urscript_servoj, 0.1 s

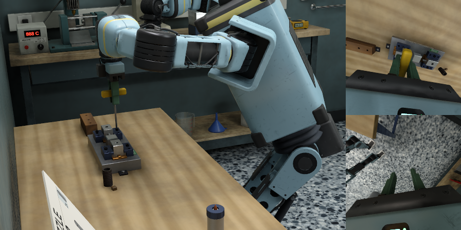R joints 137 55 -101 117 -77 90 -5, 442 -256 164, 0 -1 -100, 91 -42 0, 39. L joints 138 63 -104 120 -79 90 -90, 427 298 155, 0 0 -100, -56 83 0, 18. Torso joints 414. Base. Camera -73 1671 587, 21 -92 -32, -98 -21 -4
servoj([2.3825, 0.9621, -1.7675, 2.0364, -1.3468, 1.5751, -0.0812]) # right
rq_move(165) # right
servoj([2.4108, 1.0927, -1.8157, 2.0889, -1.3722, 1.5750, -1.5741]) # left
rq_move(214) # left
set_torso([0.414])
set_base([0.000, 0.000, 0.0000])

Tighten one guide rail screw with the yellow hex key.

servoj([2.4189, 1.0970, -1.8233, 2.0923, -1.3712, 1.5668, -1.0900]) # left
rq_move(226) # left
set_base([0.000, 0.000, 0.0002])
